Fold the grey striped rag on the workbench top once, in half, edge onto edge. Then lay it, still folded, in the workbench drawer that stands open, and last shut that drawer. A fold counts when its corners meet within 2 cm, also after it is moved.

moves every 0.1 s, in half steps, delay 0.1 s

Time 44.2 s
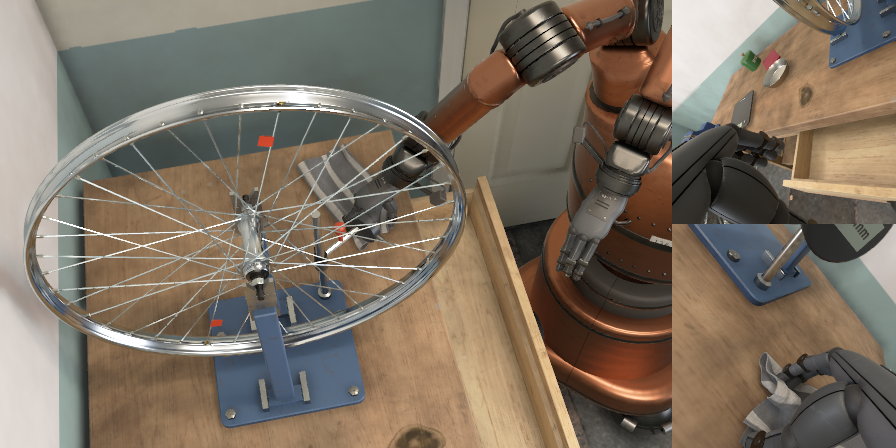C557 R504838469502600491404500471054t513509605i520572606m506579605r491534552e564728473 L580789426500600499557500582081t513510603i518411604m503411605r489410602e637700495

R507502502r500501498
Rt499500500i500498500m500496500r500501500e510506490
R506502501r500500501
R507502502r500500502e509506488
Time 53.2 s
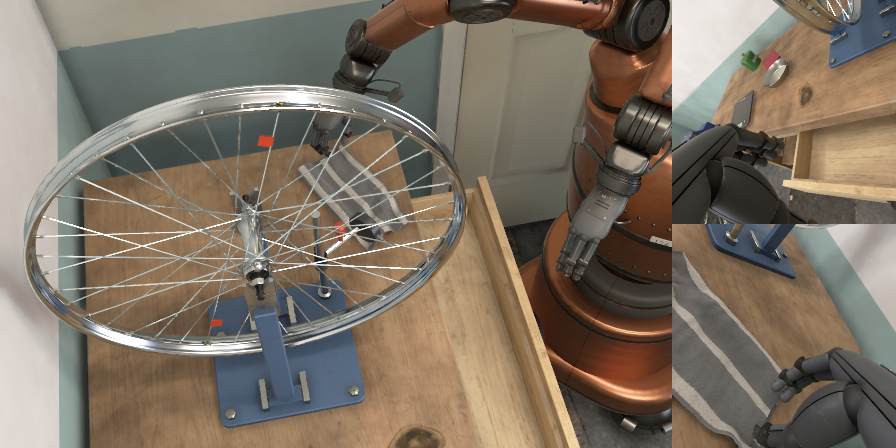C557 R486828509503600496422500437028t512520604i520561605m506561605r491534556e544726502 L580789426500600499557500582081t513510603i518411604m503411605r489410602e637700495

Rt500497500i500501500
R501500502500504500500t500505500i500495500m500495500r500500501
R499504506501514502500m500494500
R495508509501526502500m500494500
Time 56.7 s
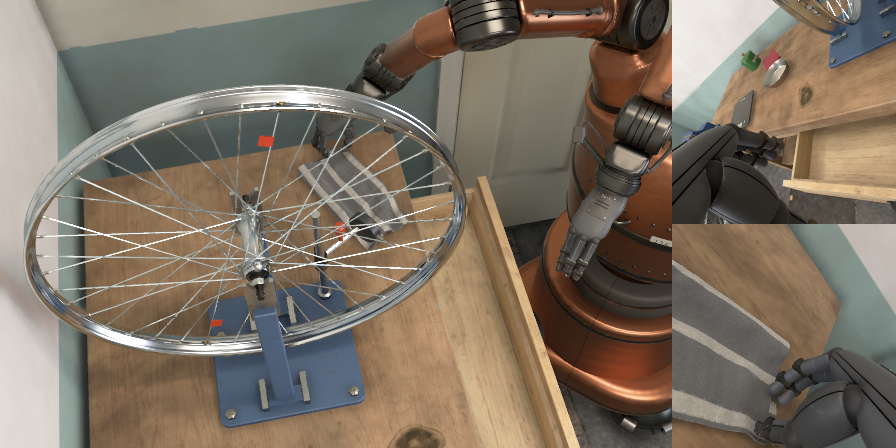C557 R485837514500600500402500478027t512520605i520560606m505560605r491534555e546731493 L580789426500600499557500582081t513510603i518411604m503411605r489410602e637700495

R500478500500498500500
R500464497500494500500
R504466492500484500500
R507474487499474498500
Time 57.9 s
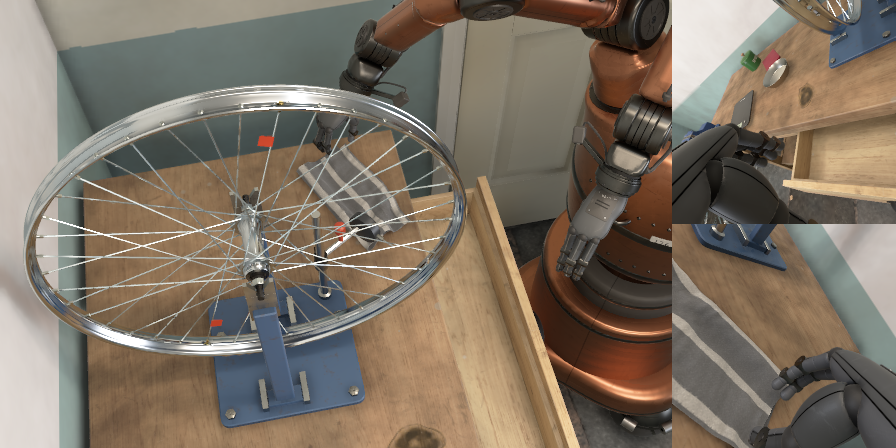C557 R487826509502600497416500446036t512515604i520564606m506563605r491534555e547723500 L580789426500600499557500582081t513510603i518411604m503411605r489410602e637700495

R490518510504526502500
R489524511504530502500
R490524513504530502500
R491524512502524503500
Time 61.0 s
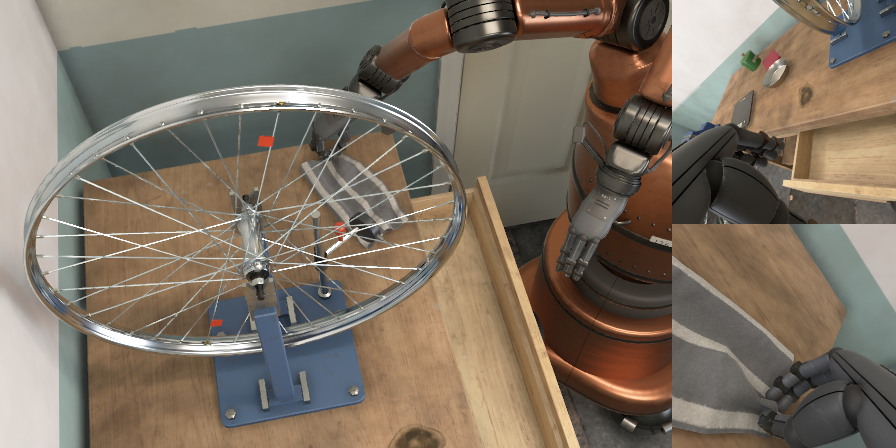C557 R483838513500600500404500473008t513528604i520549605m505550605r491535551e545733494 L580789426500600499557500582081t513510603i518411604m503411605r489410602e637700495

R502474499500498500500i500499500r500499502
R503460498500496500500i500499500r500500502
R510460490499484498500
R515468481498472497500r500500501e510466525
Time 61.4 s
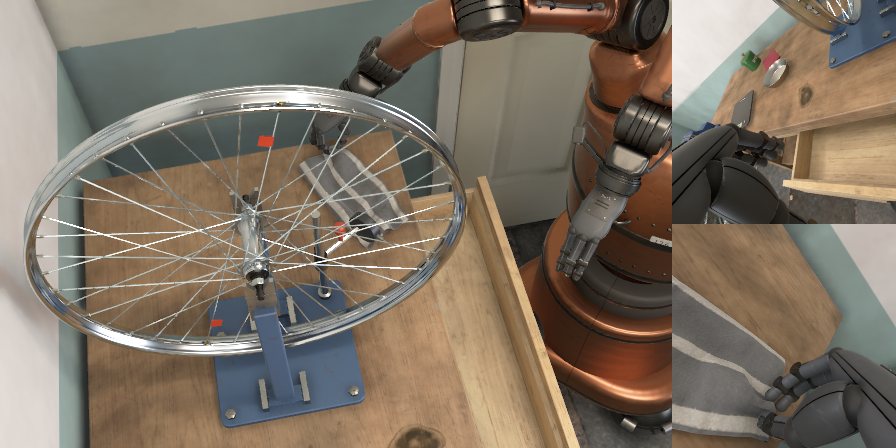C557 R484832512500600500405500470009t513528604i520548605m505550605r491534553e546728495 L580789426500600499557500582081t513510603i518411604m503411605r489410602e637700495

R518474478496468498500r500500501e507472525
R517478479496468498500
R515482481497472500500
R513486485497478500500
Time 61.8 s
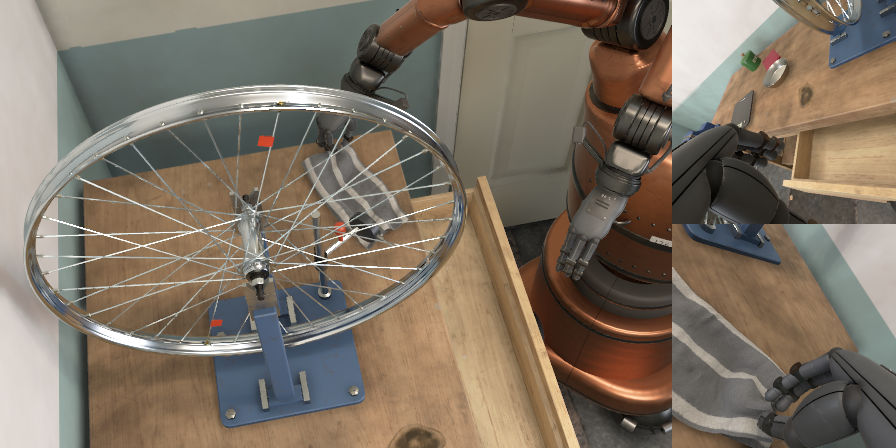C557 R487826507501600498414500449009t513528604i520548605m505550605r491534554e548722500 L580789426500600499557500582081t513510603i518411604m503411605r489410602e637700495

R508490491499486498500
hold
Rt500499500
Rr500499501
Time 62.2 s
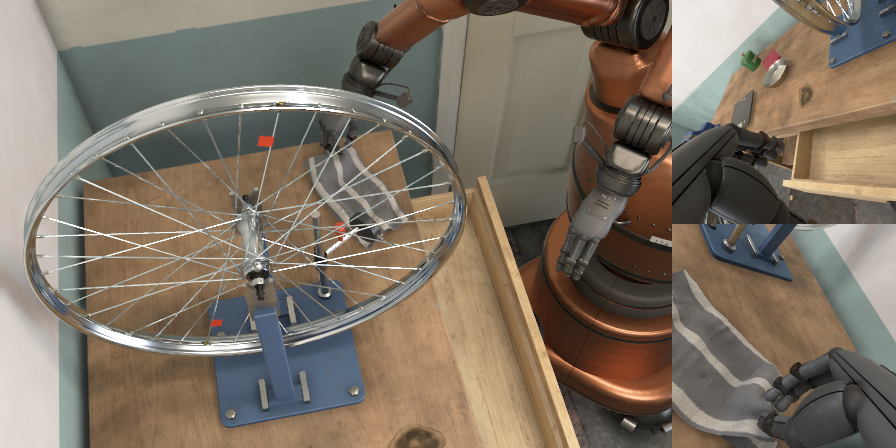C557 R489825506502600497419500441010t513527604i520548605m505550605r491534554e549720501 L580789426500600499557500582081t513510603i518411604m503411605r489410602e637700495

hold
hold
hold
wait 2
Rt500497500i500506500m500505500r500500501
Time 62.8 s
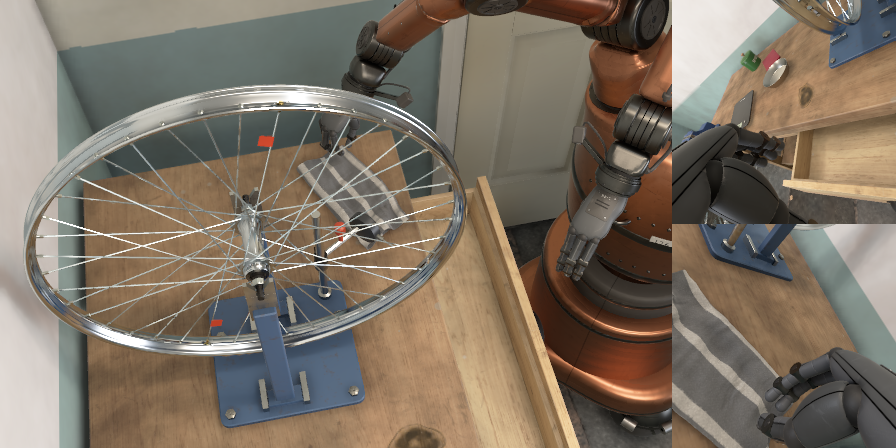C557 R489825506502600497419500442010t513527604i520548605m505550605r491533555e549720501 L580789426500600499557500582081t513510603i518411604m503411605r489410602e637700495

hold
hold
R495510509501514502500t500497500i500504500m500503500
R486522518501528502500t500491500i500510500m500509500
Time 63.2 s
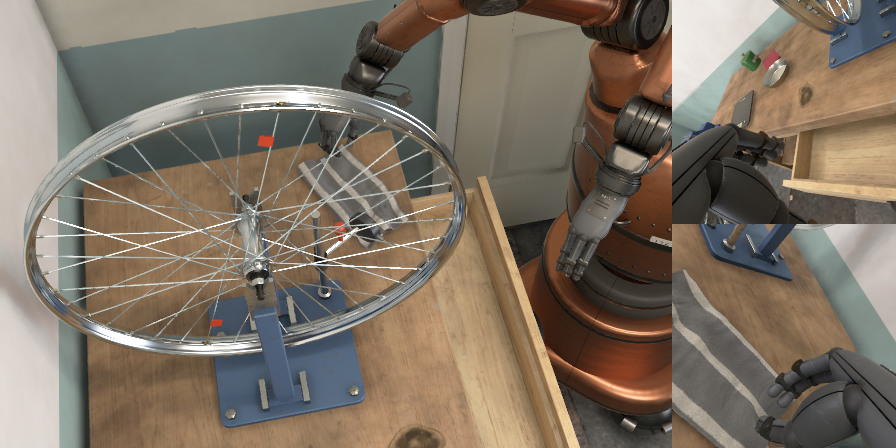C557 R489825506502600497418500443018t513524604i520554605m505555605r491533556e549720501 L580789426500600499557500582081t513510603i518411604m503411605r489410602e637700495

R483526523504534502500i500509500
R483526523504534502500
R488526520504528502500
R492526516501520502500
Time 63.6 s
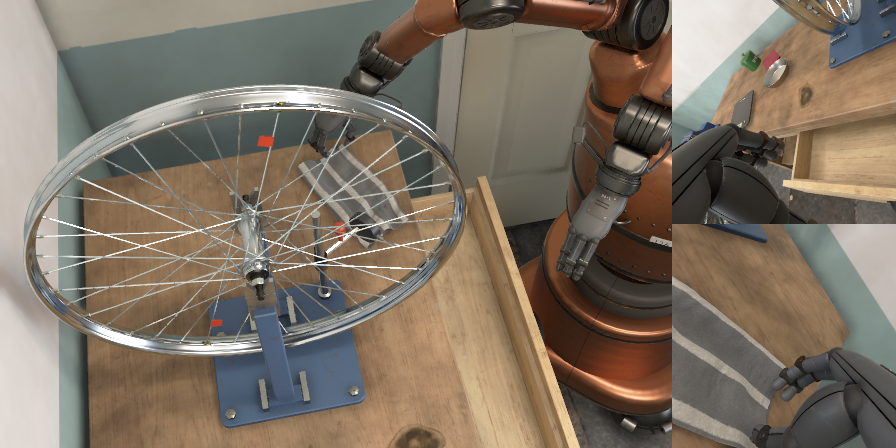C557 R485831511501600499407500464034t513516604i520563605m505563605r491533556e547725498 L580789426500600499557500582081t513510603i518411604m503411605r489410602e637700495

R499524511501512502500
R502522506
R505520504
R505518504
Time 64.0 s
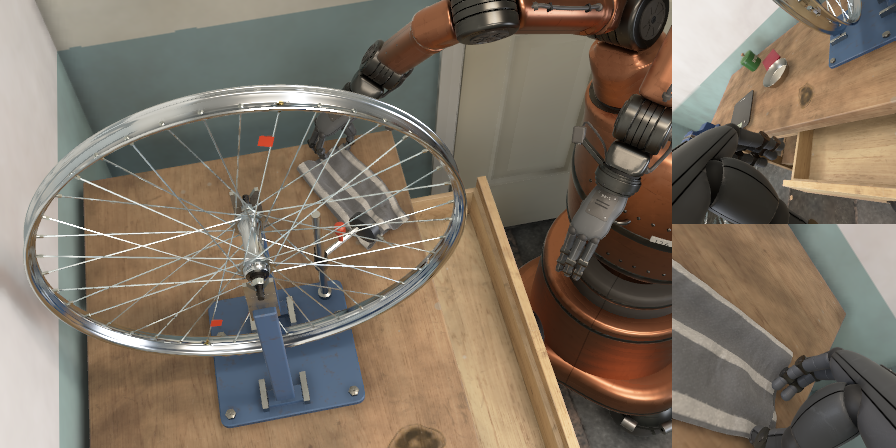C557 R485837513500600500404500472035t513515604i520563605m505563605r491533556e545731495 L580789426500600499557500582081t513510603i518411604m503411605r489410602e637700495

R504512502
hold
hold
R499502498t500505500i500496500m500496500
R496502498
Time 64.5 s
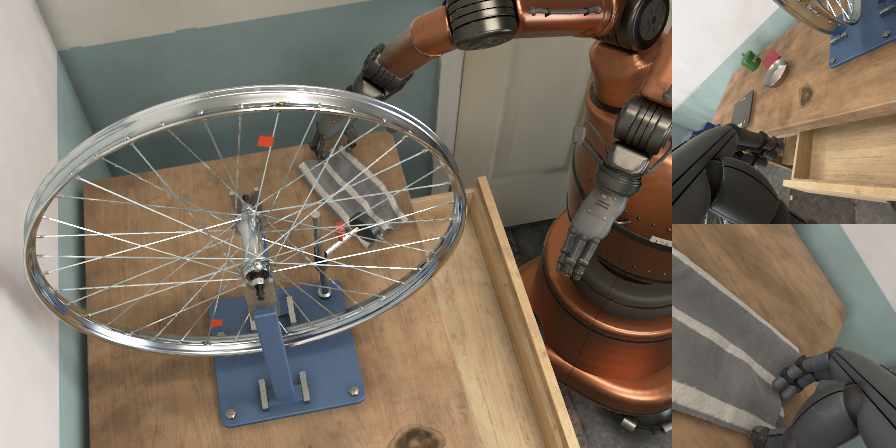C557 R485838513500600500404500472035t513515604i520563605m505563605r491533556e544732494 L580789426500600499557500582081t513510603i518411604m503411605r489410602e637700495

R496502498i500496500m500496500
R496502498t500503500i500496500m500496500
R496502498t500504500i500498500m500498500r500500499
R497502500t501510498i500496499m500495499r500500498
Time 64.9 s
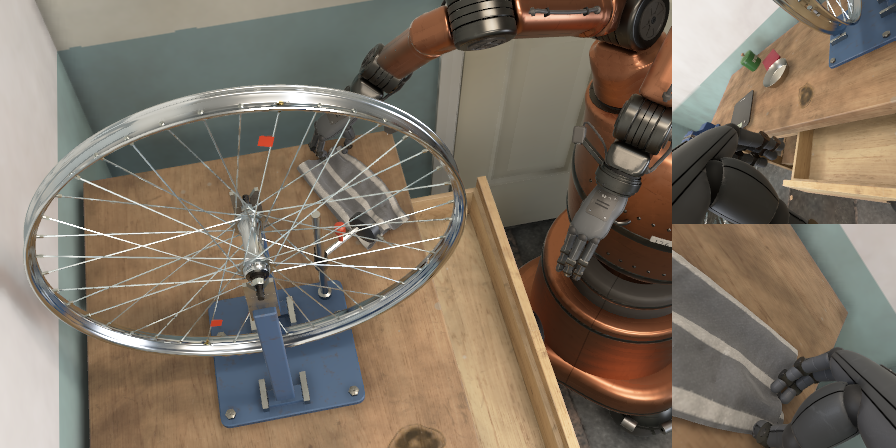C557 R484838513500600500404500472025t513520604i520558605m505558605r491533556e544733495 L580789426500600499557500582081t513510603i518411604m503411605r489410602e637700495

Rt501516496i499493499m500493498r500500497
R500500500t501515496i499493499m500493498
R500500500t501509498r500500498
Rt500501500m500498500r500500498
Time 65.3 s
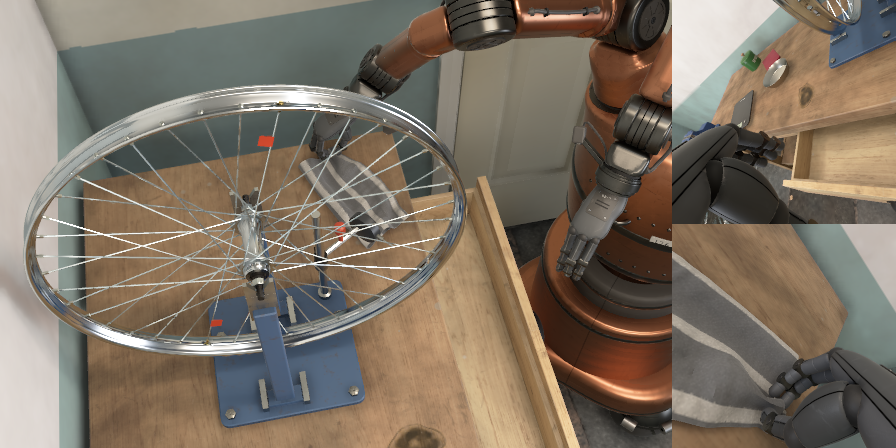C557 R484838513500600500404500472004t514535601i519552604m505551603r491533553e544733495 L580789426500600499557500582081t513510603i518411604m503411605r489410602e637700495

Rt499496502i501499500m500500501r500500498
Rt499495502i501500501r500500498
R500498500498496504500t499493503i501503502m500504502
R500496497494490515500t499481504i501516503m501516503r500500501
R500496497495486519500t500469503i501530501m500528502r500500504
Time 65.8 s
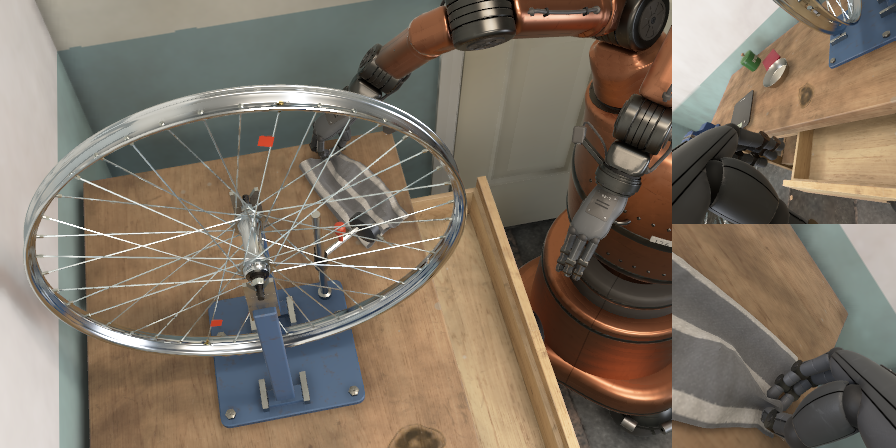C557 R483838513499600500404499471008t513531603i520552605m505552604r491533550e544733495 L580789426500600499557500582081t513510603i518411604m503411605r489410602e637700495

R498496497495484516500t500467500i500531499m500531500r500500505
R498500497496484508500t501467497
R498504497500484500500t501473494
R496504495500484497500t501480494
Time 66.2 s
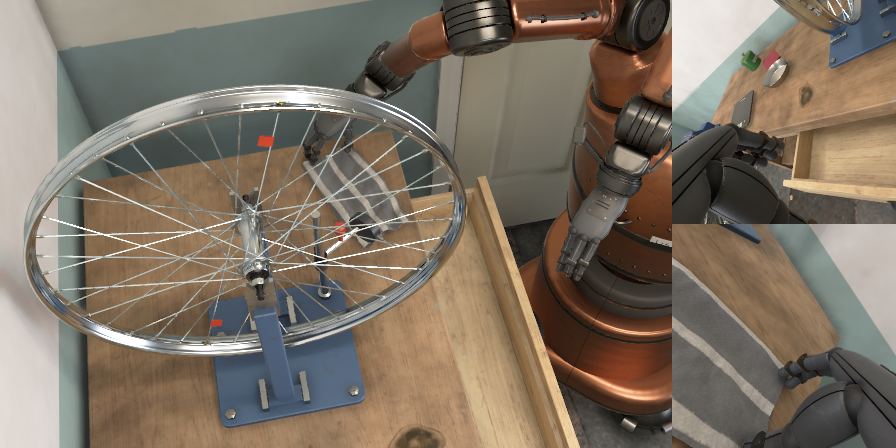C557 R483837512488599495409487460070t512500606i520583606m505583606r491533555e543735494 L580789426500600499557500582081t513510603i518411604m503411605r489410602e637700495

R496502495500484497500t501488495i500501500
R495500494500484497500t501495497
R498500494502484499500t500504502
R498500494502484499500t499510504
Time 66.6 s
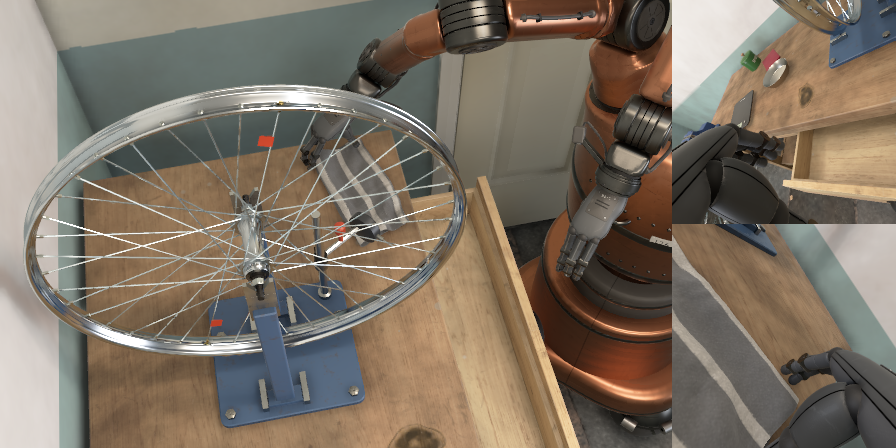C557 R482838511491599494414489449080t514480599i520587605m505586605r491533555e542736496 L580789426500600499557500582081t513510603i518411604m503411605r489410602e637700495

R498498494500484497500t499511505
R497498492500484497500
R497500492502484499500t500506502
R498500494502488499500t500504501
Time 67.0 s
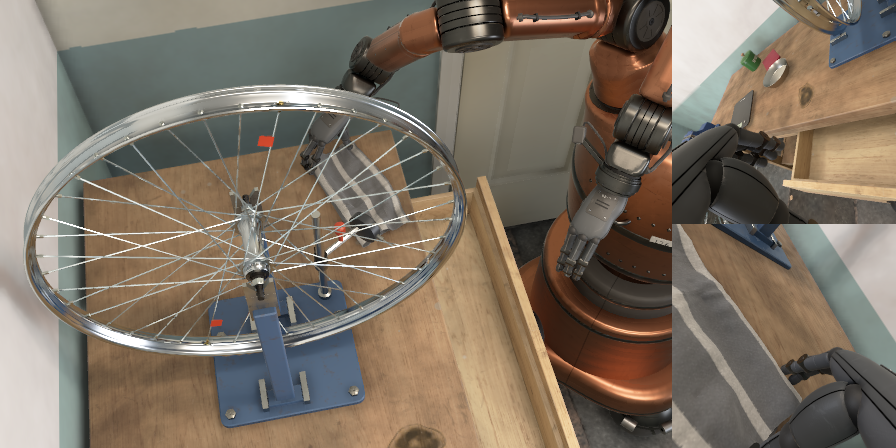C557 R481838509493600494422491438080t513491604i520586605m505586605r491533555e540738498 L580789426500600499557500582081t513510603i518411604m503411605r489410602e637700495

R496500495502496499500t500505502i500496501m500497500
R495500496502500499500t500508502i500494501m500495500r500500498
R496500495503500498500t500505501i500495501m500496500
R496500495502500496500t500502501i500498500r500500497
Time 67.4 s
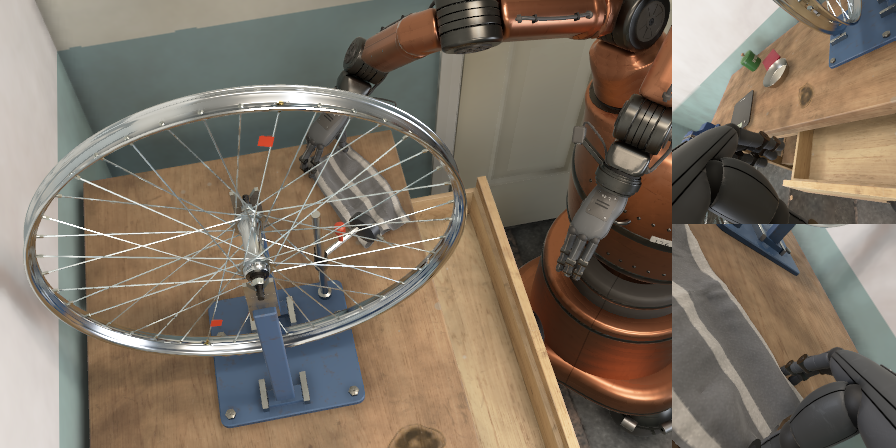C557 R481838508494600496424493435077t513494605i520583606m505584605r491533555e540738498 L580789426500600499557500582081t513510603i518411604m503411605r489410602e637700495

R494502495
R495502496502500499500r500501499
R495500496503500498500
R494500495503500498500t499500500
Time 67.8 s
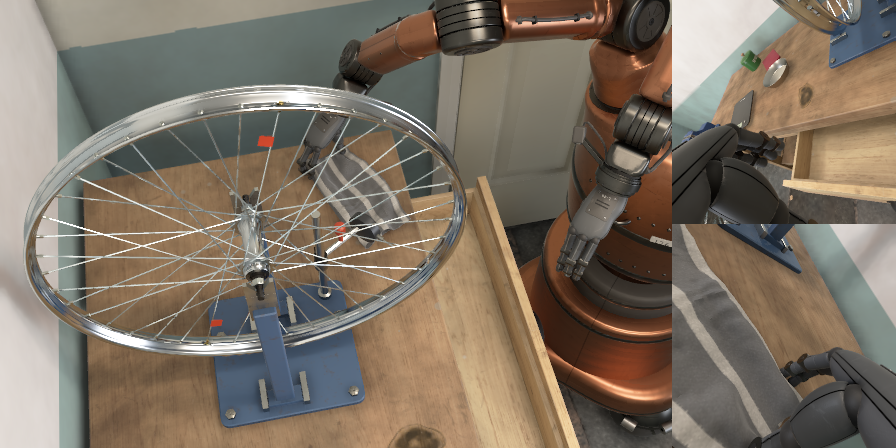C557 R480838507497600497424496435074t513495605i520581606m505582605r491534552e541738497 L580789426500600499557500582081t513510603i518411604m503411605r489410602e637700495

R496502495503500498500t500499500r500500501
R498502497502500496500
R499500498502500496500i500501500
R500500500r500500501
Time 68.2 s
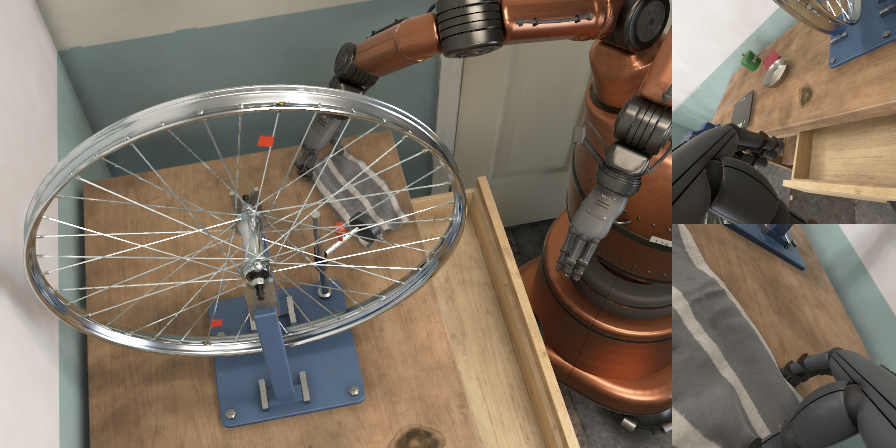C557 R479838506499600499424499435075t512494605i520581606m505582605r491534553e541739496 L580789426500600499557500582081t513510603i518411604m503411605r489410602e637700495

hold
R500500500
Rm500501500r500500501
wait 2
R502478499
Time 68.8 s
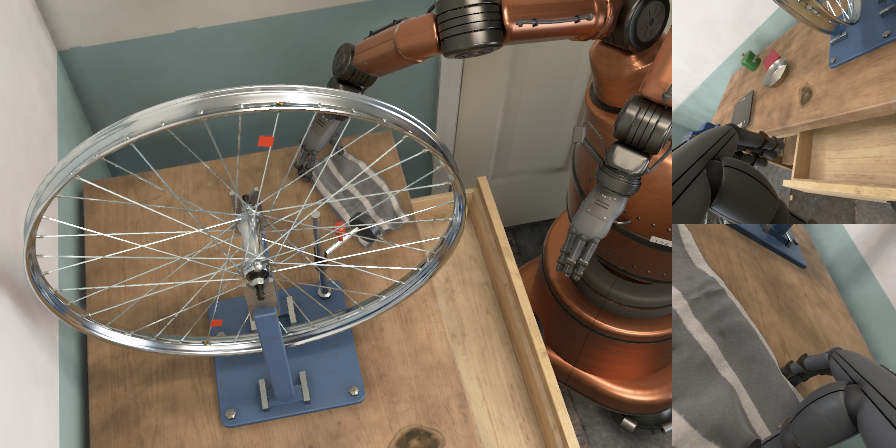C557 R479838506500600500424500435076t513494605i520582606m505583605r491534554e541739496 L580789426500600499557500582081t513510603i518411604m503411605r489410602e637700495

R505456496500498500500
R517446487499492498500
R530450477498484497500t500498499i500504499m500504500r500500501
R532462473496482498500
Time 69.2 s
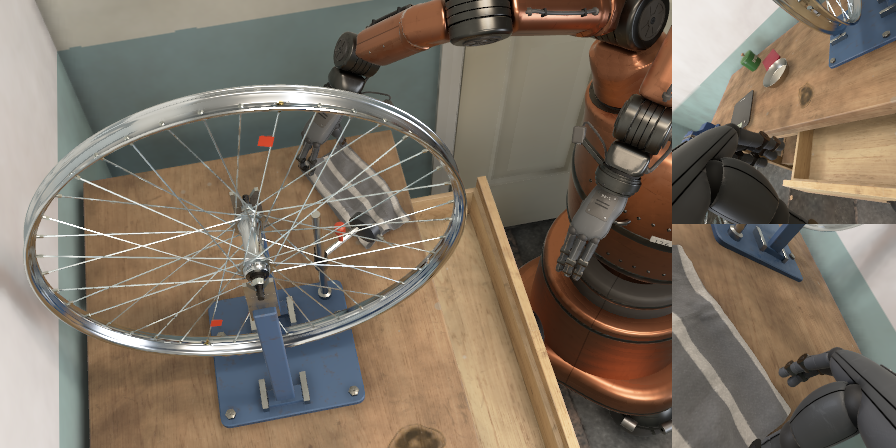C557 R482828503501600499429500430076t513494605i520583606m505584605r491534555e545730496 L580789426500600499557500582081t513510603i518411604m503411605r489410602e637700495

R528476478498484497500
R517488487498490497500
hold
R500498500
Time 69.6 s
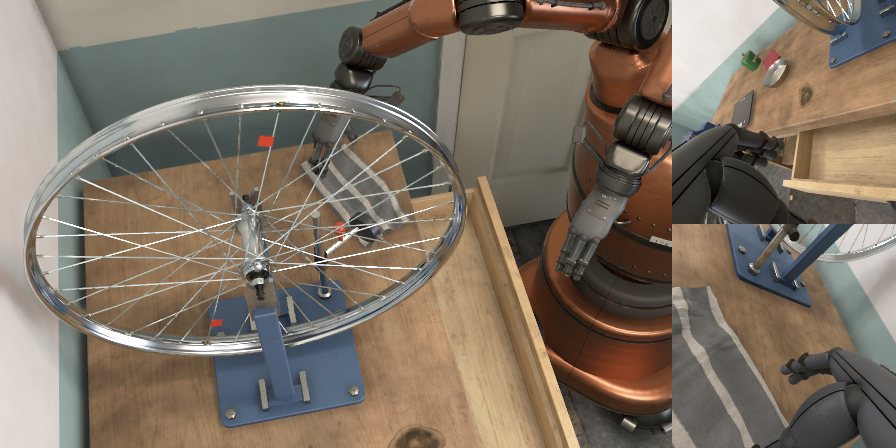C557 R486825500503600498434500425080t513492604i520586605m505587605r491534555e547727496 L580789426500600499557500582081t513510603i518411604m503411605r489410602e637700495

hold
R502498499t500507501i500494501m500495500
R505500494500492500500t500515501i500487501m500489500
R511500489501482502500i500487500m500489500
R518498481501474502500t500512500i500490500m500488500
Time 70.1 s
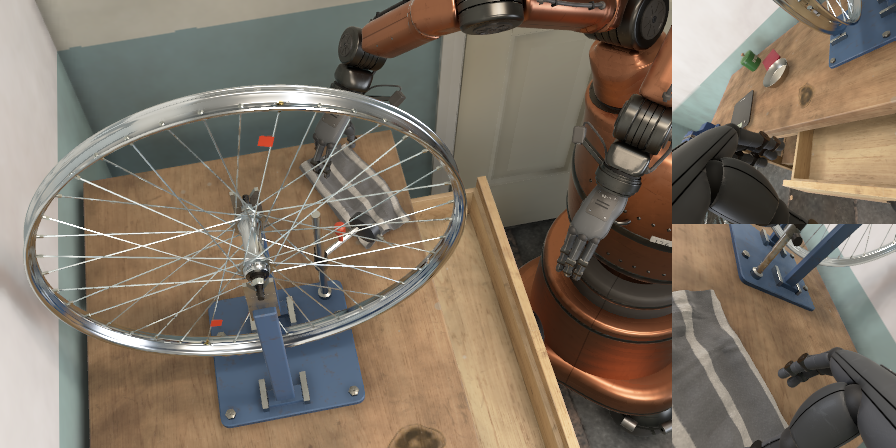C557 R487825499503600498437500422065t513501605i520577606m505580605r491534555e547726496 L580789426500600499557500582081t513510603i518411604m503411605r489410602e637700495

R523498474500468500500t500511500i500491500m500488500
R523498474500464500500t500506500i500496500m500489500e503504490
R523498474501464502500t500506500i500496500m500495500
R525498473501464502500t500499500i500500499
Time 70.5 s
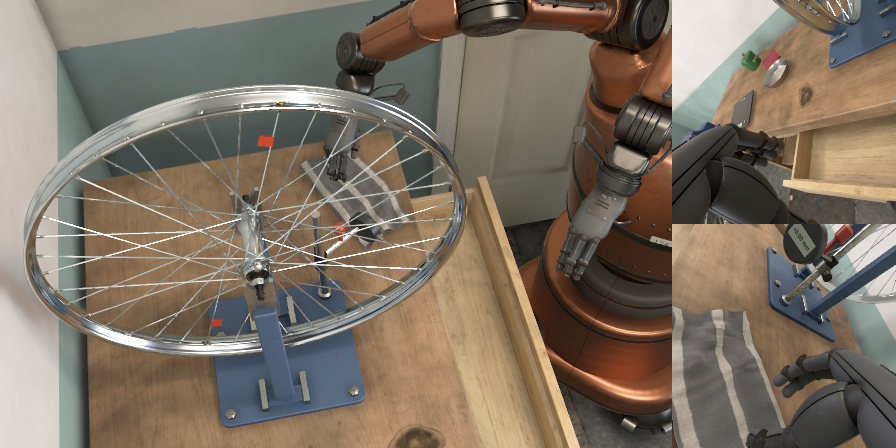C557 R492824493502600499462500408041t513513605i520568606m505566606r491534555e548727495 L580789426500600499557500582081t513510603i518411604m503411605r489410602e637700495

R525500473501466502500t500505499i500497499m500498499r500500499
R523500474500466500500t500502500i500496500m500498500r500499500
R522500476500464500500t500506499m500496499
R522502476498464501500t500499500m500499500r500500501
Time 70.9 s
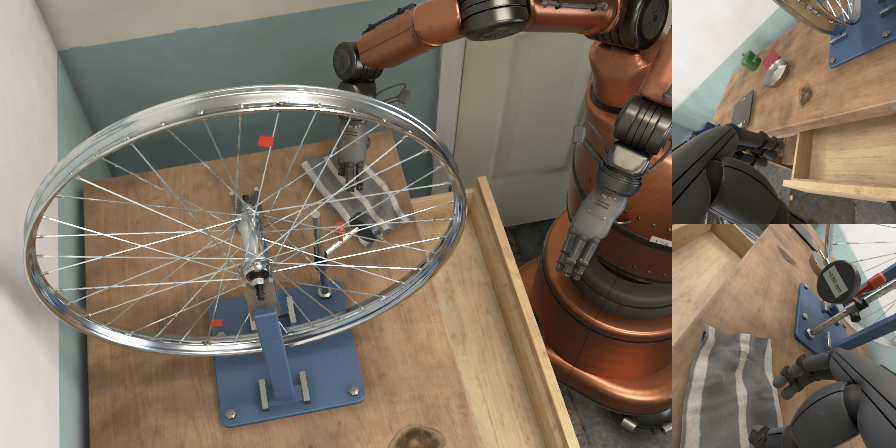C557 R497824488501600500484500401036t513516604i520565605m505564605r491534555e548727494 L580789426500600499557500582081t513510603i518411604m503411605r489410602e637700495

R520504474498466501500t500499500e501512484
R519506475500466500500
R516508475502464499500
R516510475500464500500
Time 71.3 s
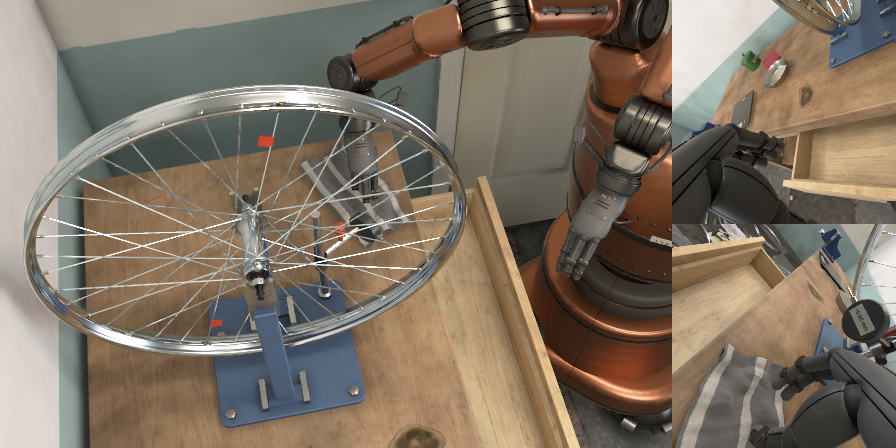C557 R501826482500600500515500401035t513515604i520563606m505563605r491534556e548730490 L580789426500600499557500582081t513510603i518411604m503411605r489410602e637700495

R517508477500466500500
R516508478500466500500
R516508478500466500500
R511508481500474500500
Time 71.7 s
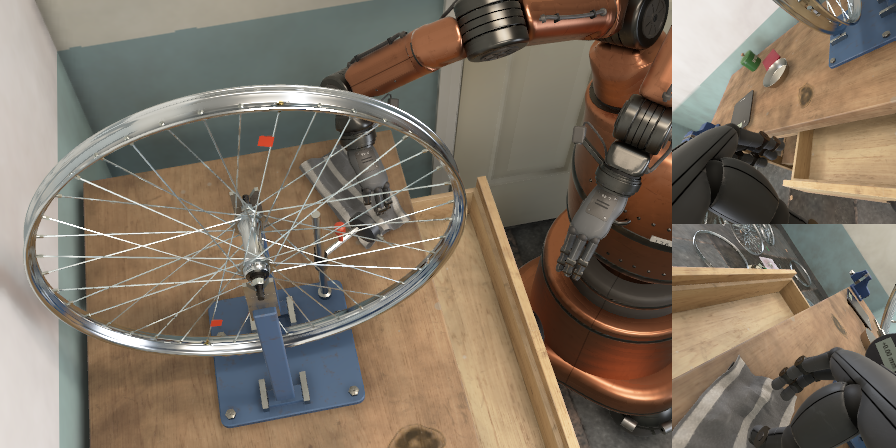C557 R504828478500600500537500407035t513515604i520563606m505563605r491534556e548732489 L580789426500600499557500582081t513510603i518411604m503411605r489410602e637700495

R509506485499482498500e502516486
R505502494500490500500e501510492
Re500502497
R501498502500500500500
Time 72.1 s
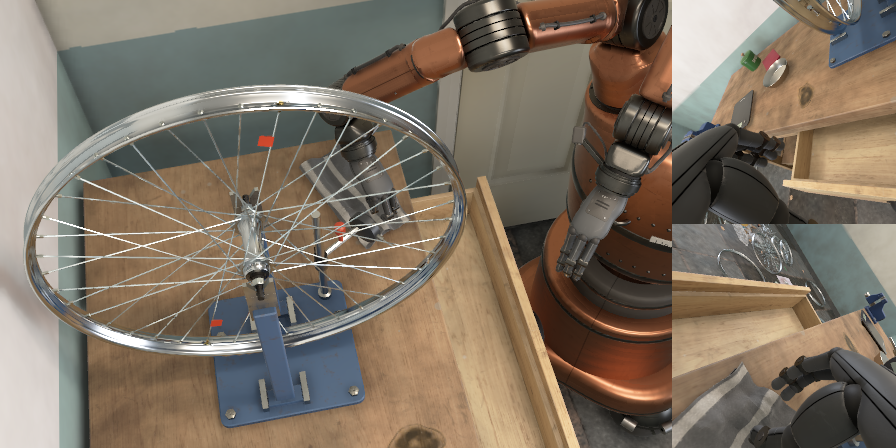C557 R506829475500600500548500412035t513515604i520563606m505563605r491534556e548735486 L580789426500600499557500582081t513510603i518411604m503411605r489410602e637700495

hold
hold
R500500500
R504506502
R510518510
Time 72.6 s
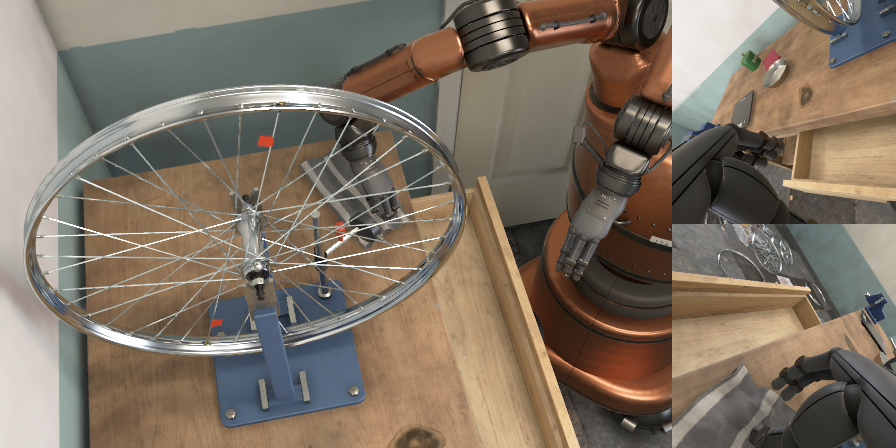C557 R506829475500600500548500412035t513515604i520563606m505563605r491534556e548735486 L580789426500600499557500582081t513510603i518411604m503411605r489410602e637700495

R513526513
R510530510
R508530507
R504528502
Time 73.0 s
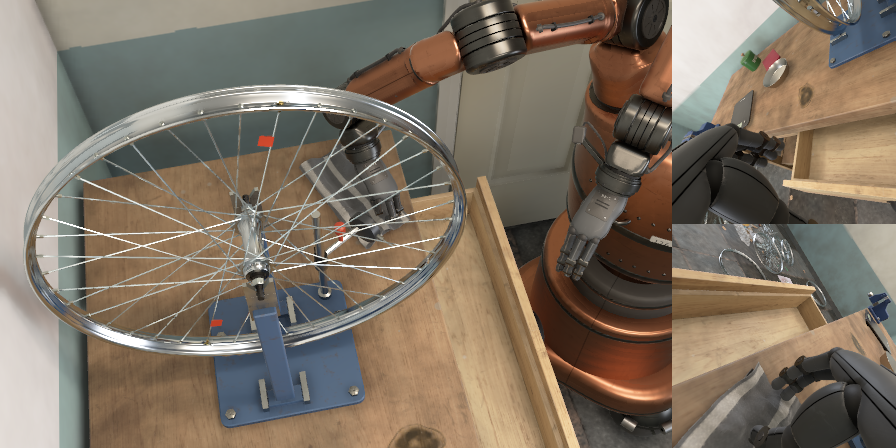C557 R508834477500600500548500412035t513515604i520563606m505563605r491534556e547737487 L580789426500600499557500582081t513510603i518411604m503411605r489410602e637700495

R501520502
hold
hold
R500502500
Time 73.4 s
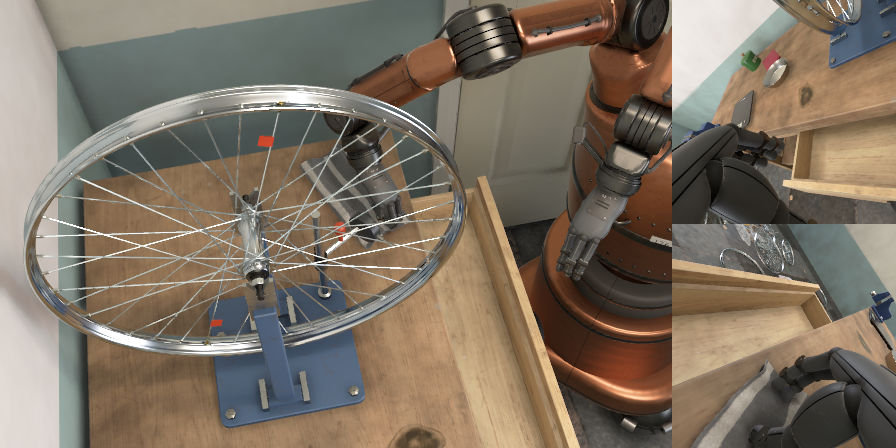C557 R509838477500600500548500412035t513515604i520564605m505563605r491534556e545739487 L580789426500600499557501582081t513510603i518411604m503411605r489410602e637700495

hold
Rt500505500i500495500m500496500
R500504500
Ri500494500m500496500
Rt500504500i500494500m500496500
Rt500504500i500494500m500496500
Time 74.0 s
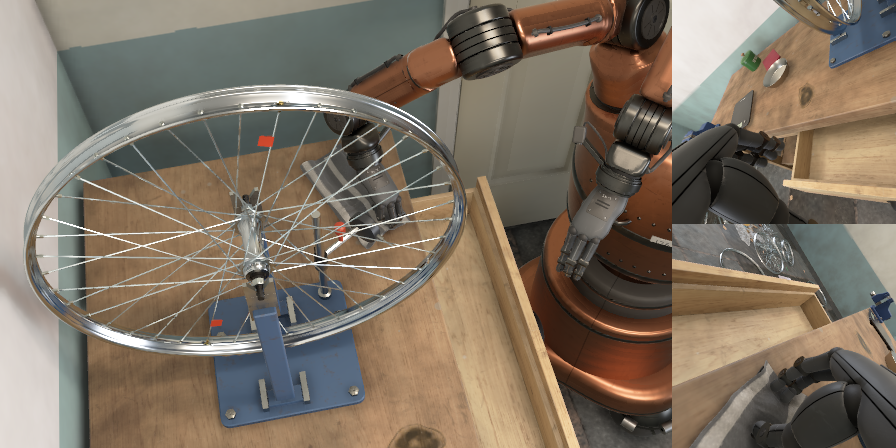C557 R509838477500600500548500412027t513520604i520560606m505560605r491534556e545740487 L580789426500600499557501582081t513510603i518411604m503411605r489410602e637700495

Rt500504500i500494500m500496500
Rt500504500i500494500m500496500
Rt500504500i500494500m500496500
Rt500504500i500493499m500496500
